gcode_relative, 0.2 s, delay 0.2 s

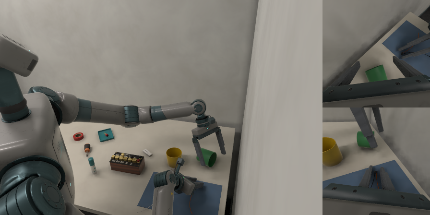R 622 74 799, 71 29 -64, 38 -92 0, 30. L 742 137 856, 9 -45 -89, -97 -23 2, 126. Base. Camera 232 -633 1679, 28 82 -50, 93 -35 -6

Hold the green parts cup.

T1 G91 G1 X0.0 Y0.0 Z0.0 A0.0 B0.0 C0.0 S30.0
T2 G91 G1 X-1.0 Y10.4 Z2.1 A7.7 B2.0 C1.1 S126.1
